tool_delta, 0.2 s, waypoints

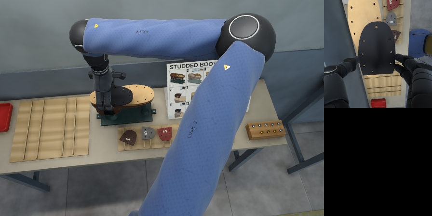R -202 866 505, -1 100 1, -7 0 -100, 94, tips 0 -61 176, 15 55 178, -15 56 178. Base. Camera 1898, 2 89 46, 100 -2 0

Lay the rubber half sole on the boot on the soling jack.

R553497504500501496486t500514500i500490500m500488500 B500500500
